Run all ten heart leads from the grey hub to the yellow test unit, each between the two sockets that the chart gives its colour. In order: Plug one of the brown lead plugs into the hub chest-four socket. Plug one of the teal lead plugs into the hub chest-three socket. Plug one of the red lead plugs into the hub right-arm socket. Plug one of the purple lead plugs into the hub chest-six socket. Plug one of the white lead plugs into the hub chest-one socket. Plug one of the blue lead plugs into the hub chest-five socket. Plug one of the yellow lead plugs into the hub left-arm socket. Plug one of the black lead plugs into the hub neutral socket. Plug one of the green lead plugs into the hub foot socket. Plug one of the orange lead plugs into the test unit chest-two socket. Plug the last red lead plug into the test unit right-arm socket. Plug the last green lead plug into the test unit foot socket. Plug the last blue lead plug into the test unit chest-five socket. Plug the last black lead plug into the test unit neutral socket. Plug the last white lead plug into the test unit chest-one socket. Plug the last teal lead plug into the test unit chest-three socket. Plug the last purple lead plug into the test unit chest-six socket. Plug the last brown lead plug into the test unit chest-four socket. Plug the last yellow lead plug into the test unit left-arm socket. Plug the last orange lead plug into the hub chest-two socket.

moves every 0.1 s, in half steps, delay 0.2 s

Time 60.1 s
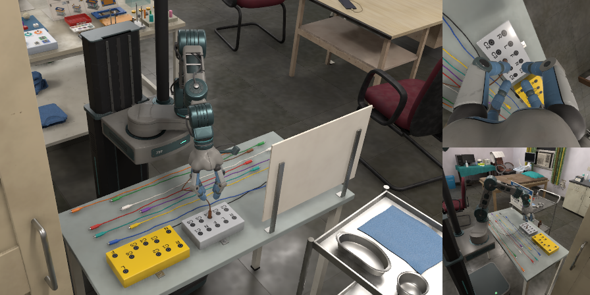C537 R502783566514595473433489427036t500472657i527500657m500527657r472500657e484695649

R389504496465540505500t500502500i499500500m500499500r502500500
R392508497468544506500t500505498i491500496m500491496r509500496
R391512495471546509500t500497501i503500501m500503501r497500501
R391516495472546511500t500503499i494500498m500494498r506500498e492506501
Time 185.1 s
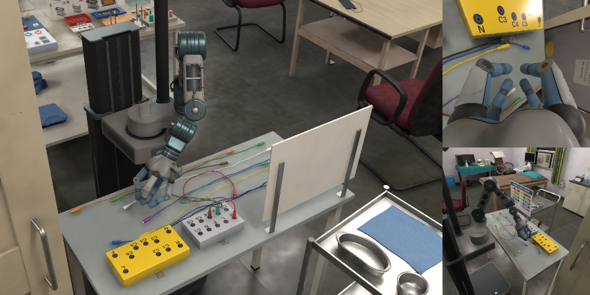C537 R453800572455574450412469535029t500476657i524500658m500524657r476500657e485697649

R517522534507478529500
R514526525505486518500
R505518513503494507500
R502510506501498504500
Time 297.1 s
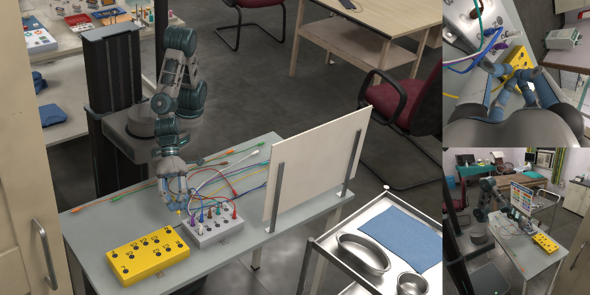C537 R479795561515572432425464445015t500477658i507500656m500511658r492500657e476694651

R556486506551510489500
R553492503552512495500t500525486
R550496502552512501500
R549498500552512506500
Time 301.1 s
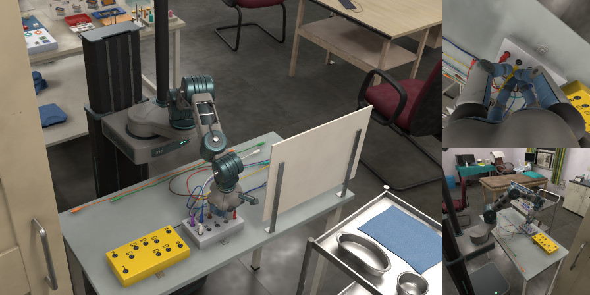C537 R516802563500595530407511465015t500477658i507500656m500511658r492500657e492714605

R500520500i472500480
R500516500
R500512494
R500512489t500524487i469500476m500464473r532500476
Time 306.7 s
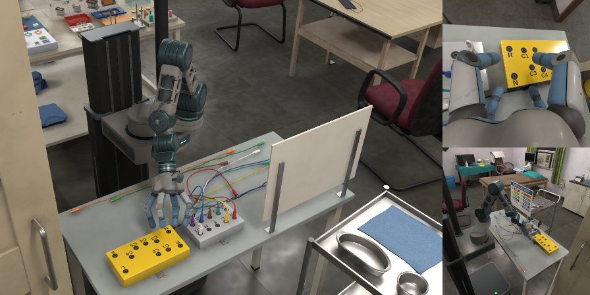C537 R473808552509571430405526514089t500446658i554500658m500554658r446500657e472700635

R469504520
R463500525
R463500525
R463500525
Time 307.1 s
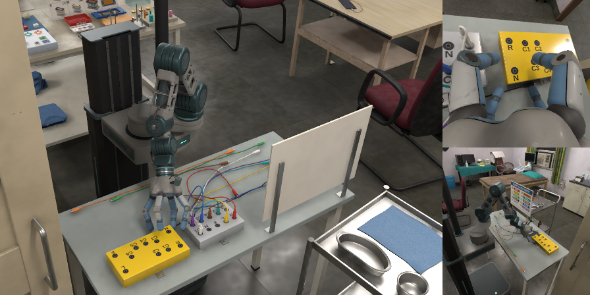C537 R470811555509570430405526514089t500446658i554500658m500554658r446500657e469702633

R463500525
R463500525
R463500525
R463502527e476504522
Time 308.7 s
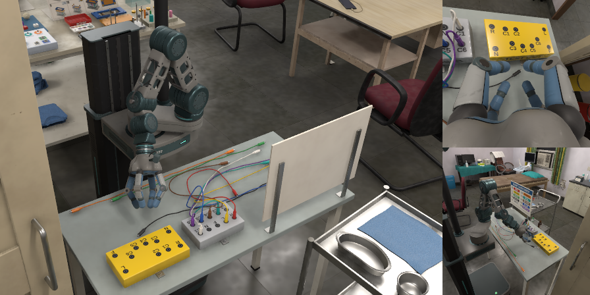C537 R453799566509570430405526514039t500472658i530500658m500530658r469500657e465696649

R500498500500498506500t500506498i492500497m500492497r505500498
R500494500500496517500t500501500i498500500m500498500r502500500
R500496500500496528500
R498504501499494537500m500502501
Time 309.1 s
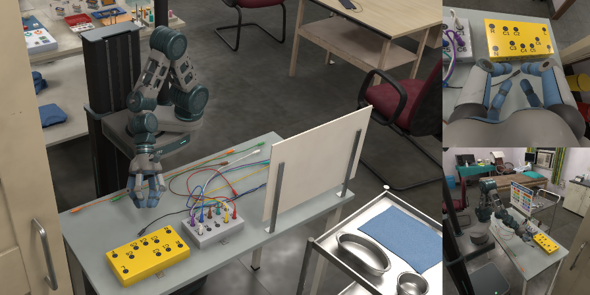C537 R453799566508571430404525514028t500477657i525500657m500524657r474500657e466696649

R498512501500492545500
R499514503501492547500e527506504
R501514502503492546500e528510500
R501514502505492547500e531512490
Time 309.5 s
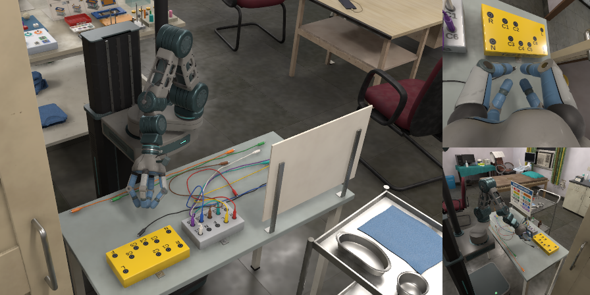C537 R453800566494571430400500509028t500477658i524500658m500524657r476500657e471695650

R500514500507494547500e534518487
R500514500509494546500
R500512500510496541500
R499514498508498531500
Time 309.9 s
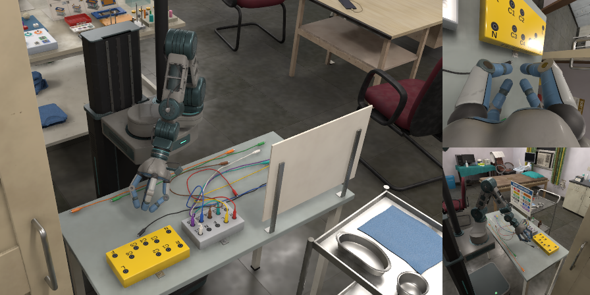C537 R452803567475568431405468502029t500476658i524500658m500524657r476500657e477697649

R502512499505498519500
R501506502
hold
hold
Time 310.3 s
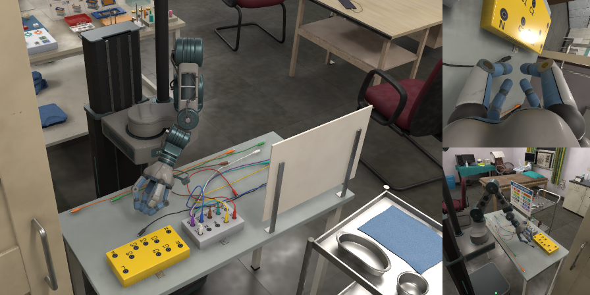C537 R452805567462565434415447497029t500476658i524500658m500524657r476500657e483701644

hold
hold
R496510484501500502500
R492520469
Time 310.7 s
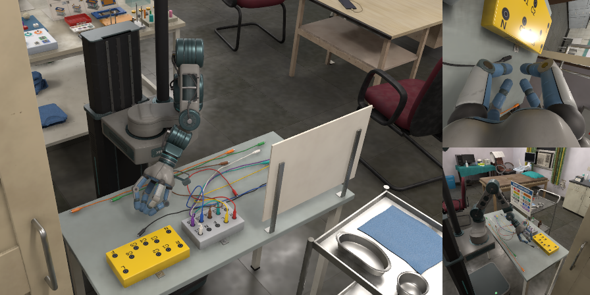C537 R452805567462565434416447497029t500476658i524500658m500524657r476500657e483701644

R492532456499498503500
R491540454
R493540466
R497536482
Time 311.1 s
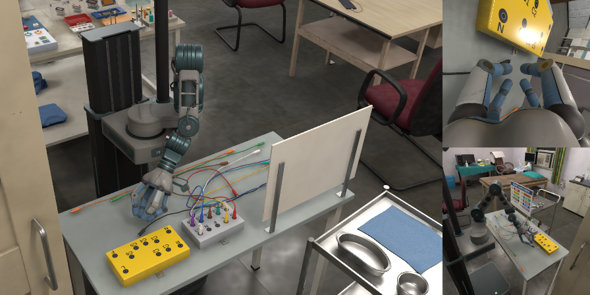C537 R451809561461564434416445496029t500476658i524500658m500524657r476500657e483705637

R499528496
R498520501
R500512500
R500506500t500505500i495500500m500495500r504500500
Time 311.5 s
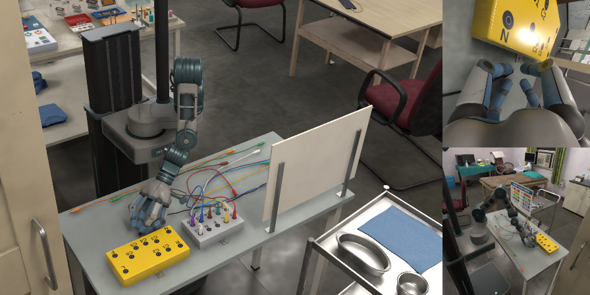C537 R450817557461564434417445496029t500476658i524500658m500524657r476500657e483711628

R500506500
R500508500t500504500i494500500m500495500r503500501
R500506500t500499500i495500500m500495500r498500501
R500508500t500502499i496500498m500496498r502500499
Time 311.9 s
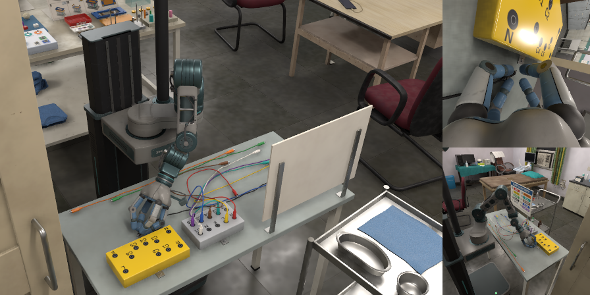C537 R450818556461564434416445496021t500481657i521500658m500521658r480500657e483712627

hold
hold
Rt500502499i499500499m500499499r502500499
hold
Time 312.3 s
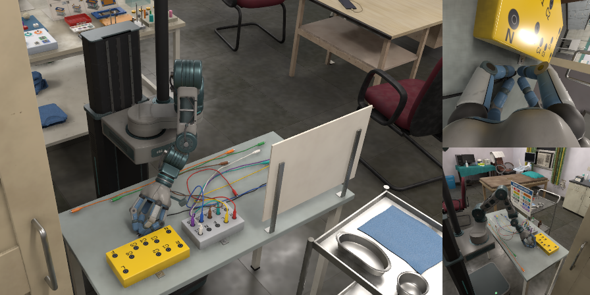C537 R450818556461564433417445496014t500483657i516500656m500516656r481500656e483712627

hold
hold
R501502502
R501498502
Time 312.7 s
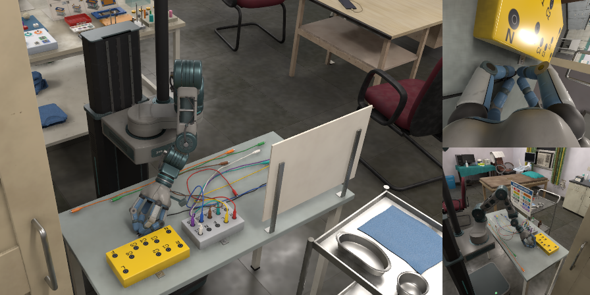C537 R450818556461564434417445496013t500483656i515500656m500515655r482500656e483712627

R501490502
R501480502
R500470500
R500466500
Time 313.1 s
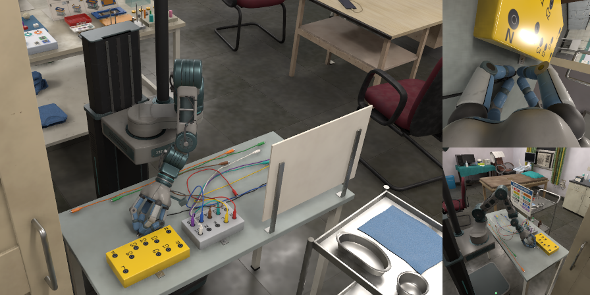C537 R450818556461564434416445496014t500483656i515500655m500515655r481500656e483712628

R499476498
hold
R500500500
hold
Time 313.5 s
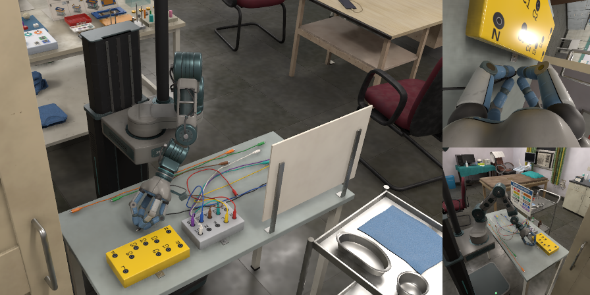C537 R450812557461564434416445496014t500483656i515500655m500515655r481500656e483708632

hold
hold
hold
R504468499502490499500
R511436496503480501500
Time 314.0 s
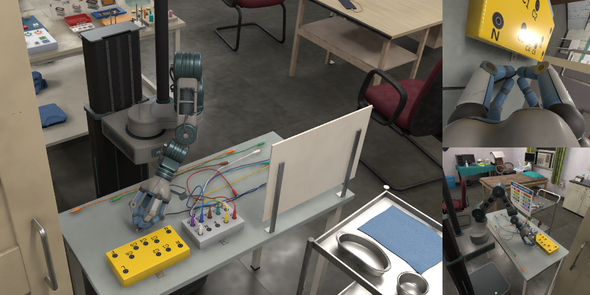C537 R450812557461564434416445496014t500483656i515500655m500515655r481500656e483707632

R524418491503466503500
R541420484505454502500
R559434480502448499500i499500500e479470562
R570460482499446498500t500501500m500499500r502500500e480490538
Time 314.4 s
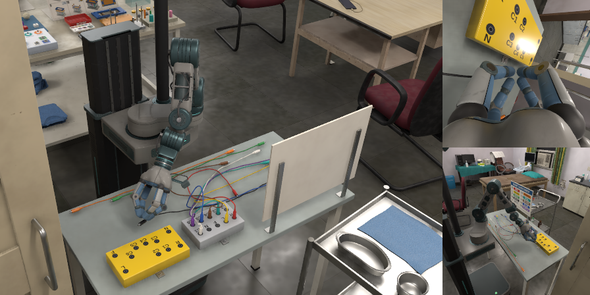C537 R454799555472565429419444480012t500484656i515500655m500515655r482500656e480700641

R575510495497448497500t500500502i501500502m500501502r500500502
R566556509496456495500r500500502
R539574519498474494500t500499501i500500501m500501501r499500501
R517564521t500504498i493500497m500494498r506500498
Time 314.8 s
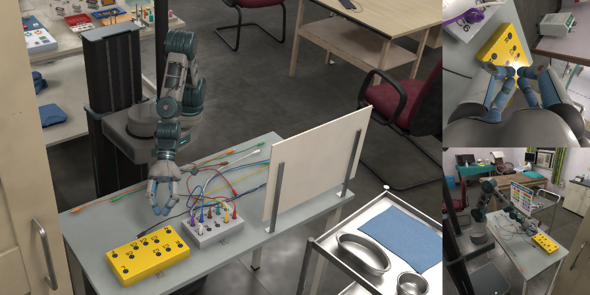C537 R469796553500565424431445453012t500484657i515500656m500516656r483500656e476697648

R506542515t500499500i501500500m500500501r501500500
R502520506t500499501i502500501m500501501r500500501
Rt500498501
R498500501
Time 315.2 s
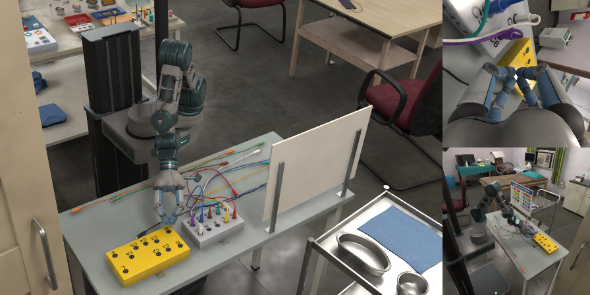C537 R473807556507564424434446449010t500485657i513500656m500514657r486500656e472702641

hold
R500498500t500495500i505500500m500505500r495500500
R496484501499510498500t500492500i508500500m500508500r492500500
R491468505499524496500
R476462511499536496500
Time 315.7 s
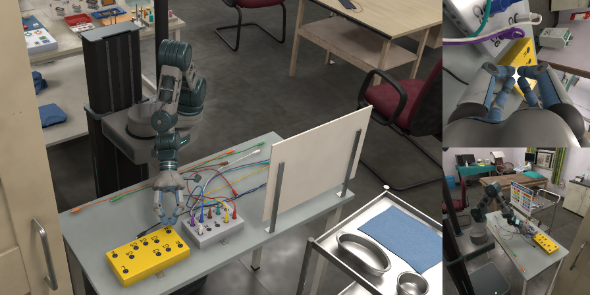C537 R472807556507564424434446449015t500483657i517500657m500517657r483500657e472703641

R463468514499544496500i502500500
R453484516499550498500
R449496518502552499500
R449508518503552503500
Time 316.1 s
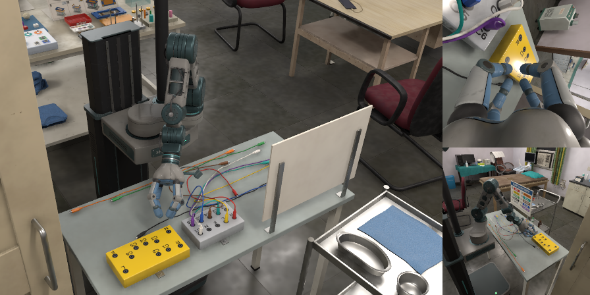C537 R468800558491563423422448465028t500476657i523500657m500523657r476500657e478698646

R449516518504550505500
R460524513502540506500
R471526509501528504500
R483520506501514504500
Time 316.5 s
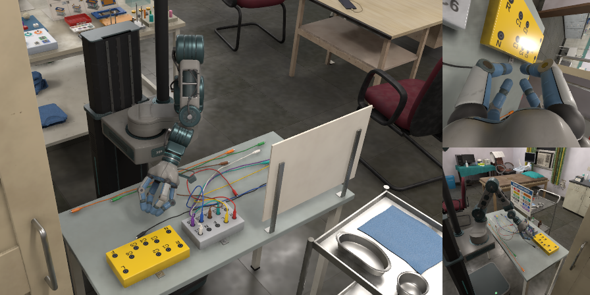C537 R456801562465565432415448494029t500476657i524500657m500524657r476500657e484699644

R491510504501506502500
hold
R500502500
hold
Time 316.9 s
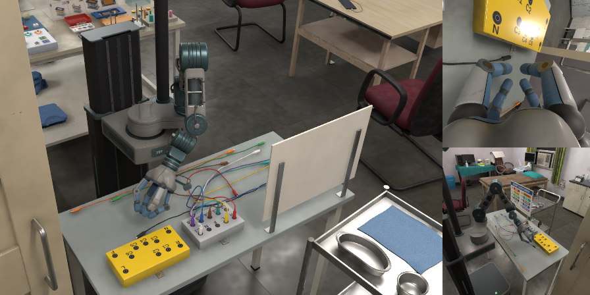C537 R452805564455564438416446504029t500476657i524500657m500524657r476500657e487703639

hold
hold
R497508486500504500500
R495518470501506502500
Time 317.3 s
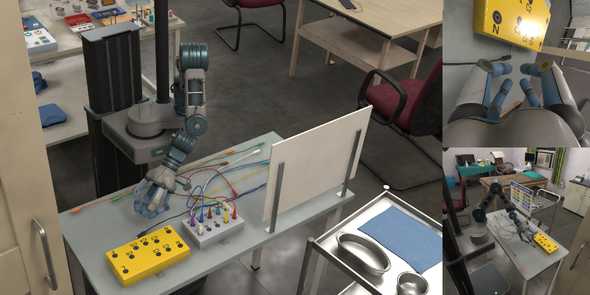C537 R452805564455564438416446505029t500476657i524500657m500524657r476500657e487703638

R494532455501510502500
R493540453500510500500
R493540466499508498500
R495534482498506501500
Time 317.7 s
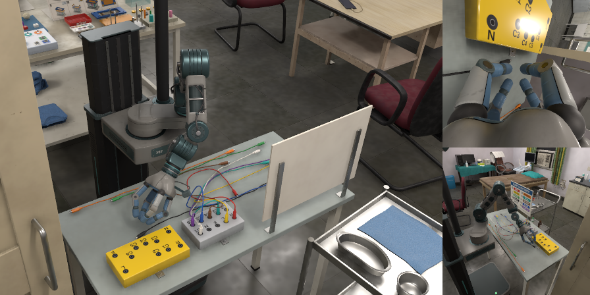C537 R451809558452564440417445508029t500476657i524500657m500524657r476500657e488707631

R500526494
R502520499500500500500
R498512501
R498506501t500505500i495500500m500495500r505500500
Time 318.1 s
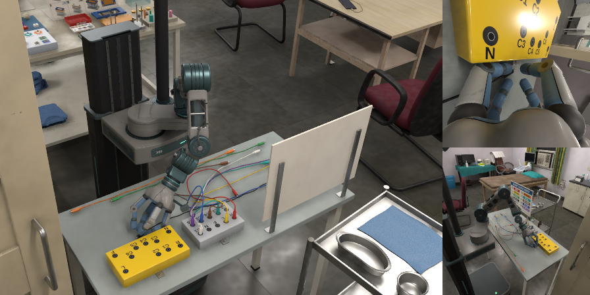C537 R450817554449564442417445512029t500476657i524500657m500524657r476500657e490714623

R498506501
R500506500t500504500i495500500m500495500
R500506500r499500500
R500506500t500502499i496500498m500496498r503500498
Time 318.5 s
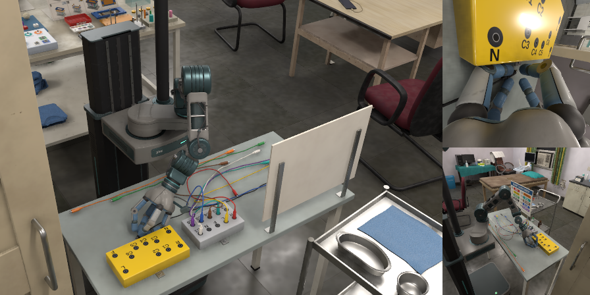C537 R450818554450564442417446512021t500481657i521500657m500521657r480500657e490715622

hold
R498506501
hold
hold
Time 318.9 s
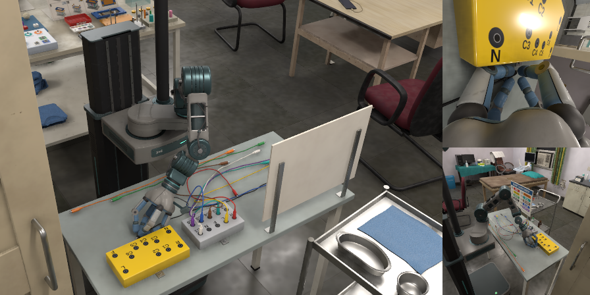C537 R450818554450564442417445512015t500482657i516500656m500516656r482500656e490715622

hold
R498502501
R498496501
R499490503
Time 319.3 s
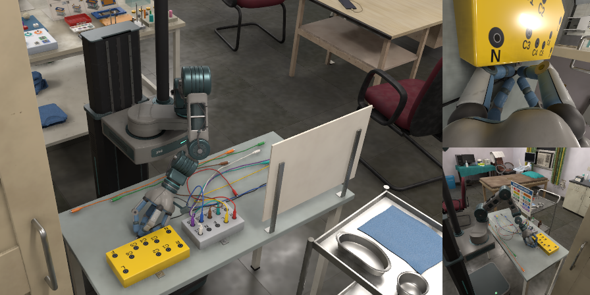C537 R450818554450564442417446512014t500482656i516500656m500516656r482500656e490715622

R501480502
R500470500
R499466498
R500476500
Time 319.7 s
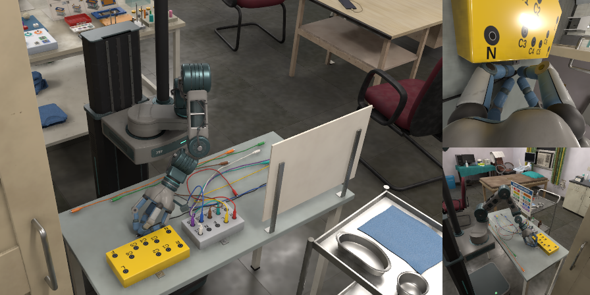C537 R450816554450564442417446512015t500482657i516500656m500516656r482500656e489713623

hold
hold
hold
hold
hold
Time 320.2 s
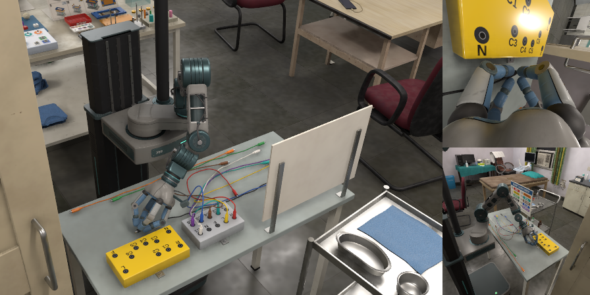C537 R450812554450564442417446512015t500482657i516500656m500516656r482500656e489710626

R504482499502490499500
R508462499504480499500
R516454498506466500500r503500499e470454556
R526458496506456500500t500502499i498500499m500498499r505500499
R535466495504452499500t500503499i497500499m500497499r506500498
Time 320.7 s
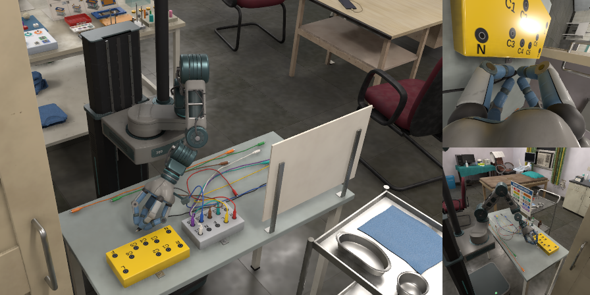C537 R451808554454565440416446506015t500482657i516500656m500516656r482500656e487706630

R539474496502450499500t500504498i496500498m500496498r507500497
R541482495500450500500i496500498m500496498r507500497
R544490498497450499500t500505498i496500498m500496498r508500496
R550504502495450498500
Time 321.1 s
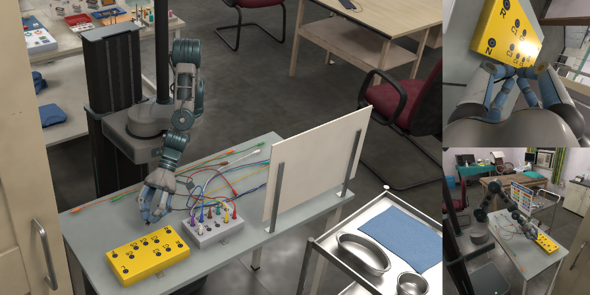C537 R458801553475567430419446476012t500482657i513500655m500513655r482500656e481699640

R550516508492452497500t500505498r509500496
R539532517494468496500
R524540523
R511536517500496496500t500504498i499500500m500499500r507500497
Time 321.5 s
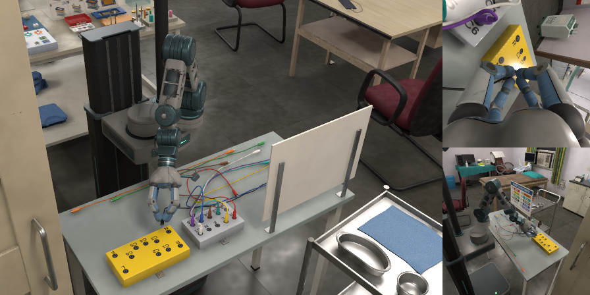C537 R469801553501565424432445452010t500483656i512500654m500511654r483500656e474698641

R503524507t500502499i502500501m500502501r503500498
Rt500501500i503500502m500503502r502500499
R500504500
hold
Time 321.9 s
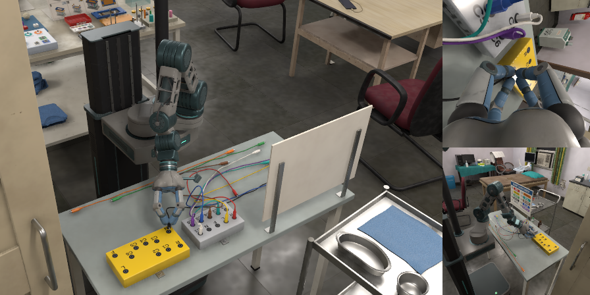C537 R472807556507564423434446448010t500482657i512500654m500512654r483500656e471702637

Rt500502499i501500500m500501500
hold
Ri501500500m500501500
Rt500499500i504500501m500504501r499500500
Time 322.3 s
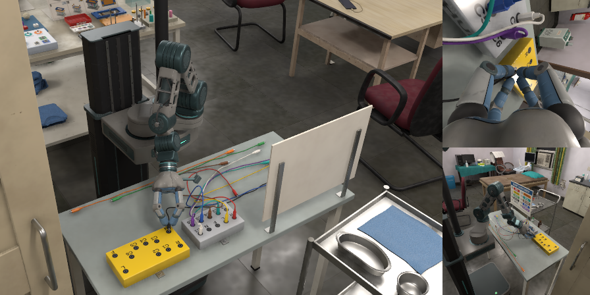C537 R472808556507564424434446448013t500482657i514500656m500514656r482500656e471702636

Rt500496501i507500502m500507502r496500501
Ri507500502m500507502r496500501
Rt500496500r496500501
Rt500498500
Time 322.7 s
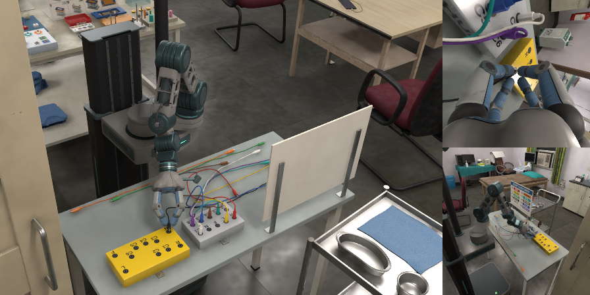C537 R472808556507564424434446448018t500480657i518500656m500518656r481500657e471702636

R500504500r496500501
R500512504m500501500
R500518506t500505500i495500500m500495500r503500501
R502520510
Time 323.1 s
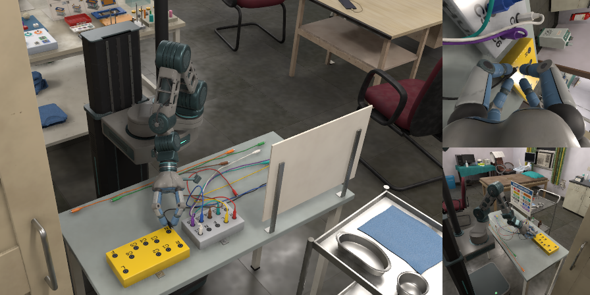C537 R472808556507564423434446448026t500477658i522500657m500522657r480500657e470702636

R504518509502500499500t500500499i495500500m500495500r500500503
Rt500499499i495500500m500495500r500500502
R507514506i495500500m500495500r500500502
R509512507i495500500m500495500r500500503
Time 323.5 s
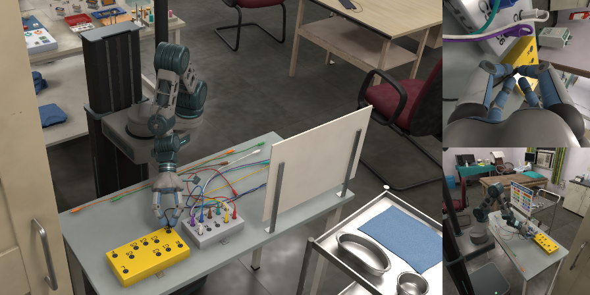C537 R471809557506563423434445450021t500477659i518500658m500518658r487500655e470703635

R509510507i499500500m500495500
R510508509m500494499r500500502
R511504511m500493499r502500501
R509496513m500493499r502500501
